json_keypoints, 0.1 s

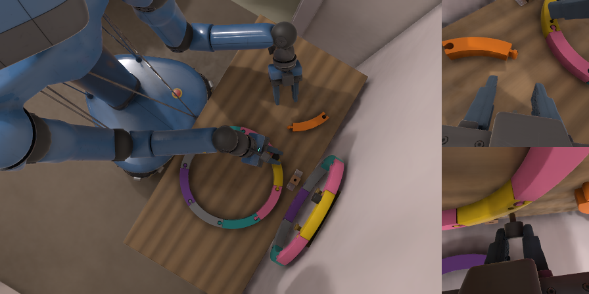R 575 130 67, 72 28 -64, -37 93 0, 22. L 484 296 83, 52 -47 -71, -67 -74 0, 47. Base. Camera 461 -7 1462, -3 4 -100, 79 61 0
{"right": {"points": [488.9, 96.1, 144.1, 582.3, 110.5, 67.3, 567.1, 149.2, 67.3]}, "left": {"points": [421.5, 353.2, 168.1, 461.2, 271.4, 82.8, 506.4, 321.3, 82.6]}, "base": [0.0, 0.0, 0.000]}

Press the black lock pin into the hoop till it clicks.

{"right": {"points": [489.0, 96.3, 136.8, 578.5, 120.6, 60.0, 571.2, 139.3, 60.0]}, "left": {"points": [421.6, 353.2, 168.0, 461.2, 271.4, 82.8, 506.5, 321.3, 82.6]}, "base": [0.1, 0.0, 0.000]}
